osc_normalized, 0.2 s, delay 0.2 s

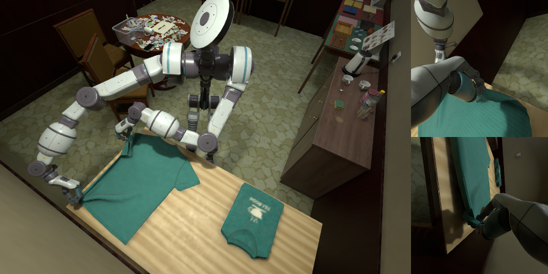R 716 -724 875, 66 7 -75, -11 99 -1, 0, tips 21 55 151, 33 69 155, 5 63 153. L 304 -501 951, 1 0 -100, -42 91 0, 0, tips 20 -60 149, 34 -60 152, 6 -70 154. Base. Camera 1006 -14 2012, -56 2 -83, -3 100 5

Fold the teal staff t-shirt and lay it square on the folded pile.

[0.031, 0.048, 0.014, 0.000, 0.000, 0.000, 1.00, 0.000, 0.000, 0.000, 0.000, 0.000, 0.000, 0.000, 0.000, 0.000, 0.072, 0.093, 0.050, -0.006, -0.005, -0.043, 1.00, 0.000, 0.000, 0.000, 0.000, 0.000, 0.000, 0.000, 0.000, 0.000, 0.000, 0.000, 0.000]
